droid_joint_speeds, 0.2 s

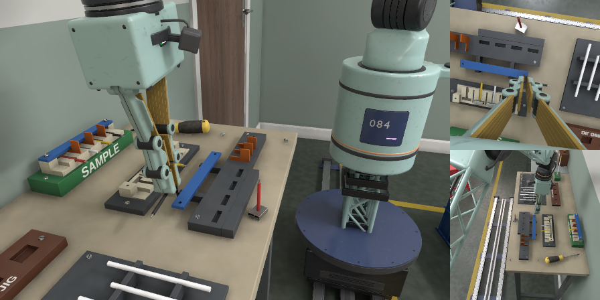R joints 29 48 82 1 56 59, 792 -418 73, -8 6 -99, 100 2 -8, 7. Torso joints 66. Base. Camera 1171 -202 336, -85 -27 -46, -29 96 -2

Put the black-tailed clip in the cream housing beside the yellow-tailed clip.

[0.15, -0.17, 0.36, -0.05, -0.27, -1.50, 1.00, 0.000, 0.000, 0.000, 0.00]
